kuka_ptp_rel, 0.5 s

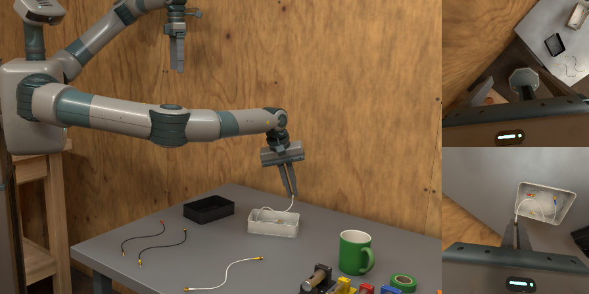R joints 84 42 -86 65 83 -68 -40, 822 -378 111, 33 8 -94, -85 45 -26, 8. L joints 132 24 -101 92 -52 95 -113, 539 85 463, 0 0 -100, 0 -100 0, 128. Torso joints 712. Camera 225 -1673 625, 26 93 -25, 96 -26 1

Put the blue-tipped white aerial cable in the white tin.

R: PTP_REL {A1 -6.03, A2 2.86, A3 0.73, A4 2.71, A5 -2.58, A6 8.21, A7 -4.77}
R: GRIP(0.0)
L: PTP_REL {A1 -0.06, A2 0.02, A3 -0.02, A4 -0.07, A5 -0.03, A6 0.01, A7 -0.09}
